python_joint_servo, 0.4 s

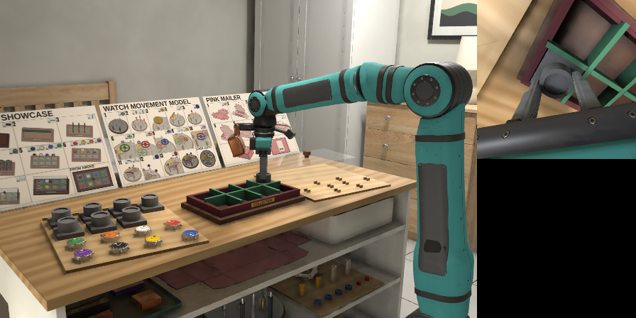R joints 22 1 102 0 76 -42, 621 -226 74, 0 0 -100, -34 94 0, 47. Base. Camera 47 1175 485, 42 -88 -23, -90 -43 1
arm.servo_j([0.384, 0.021, 1.784, -0.001, 1.335, -0.733])
arm.gripper.move(0.047)
base.move(0.000, 0.000, 0.000)

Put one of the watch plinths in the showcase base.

arm.servo_j([0.384, 0.026, 1.809, -0.001, 1.305, -0.734])
arm.gripper.move(0.043)
